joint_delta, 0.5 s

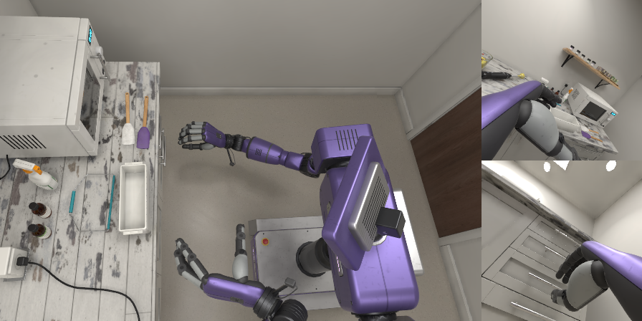R joints 2 12 26 79 -23 42 47, 742 -672 509, 95 4 -29, 30 -12 95, 34, tips 26 51 218, 37 112 220, 7 112 219, -22 113 213, -49 117 191. L joints 75 23 -32 140 41 -91 117, 632 -10 1186, 21 -92 -32, -98 -21 -5, 168, tips 26 18 216, 37 -182 218, 7 -183 219, -22 -184 213, -49 -181 180. Torso joints 248. Camera 669 168 2274, -13 -38 -92, -99 8 11

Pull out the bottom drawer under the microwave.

R549488507376463592421500t500500500i500500500m500500500l500500500 L497501500500500503499500 T501
